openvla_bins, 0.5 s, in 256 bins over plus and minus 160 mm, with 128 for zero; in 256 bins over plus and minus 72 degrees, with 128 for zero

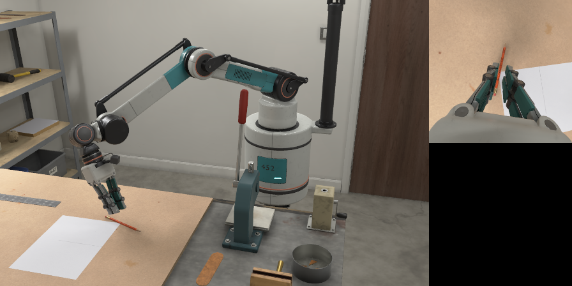R -322 205 1444, 40 91 12, -56 35 -75, 17. Camera 837, -2 -92 -40

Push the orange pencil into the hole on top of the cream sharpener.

129 131 129 128 128 128 37
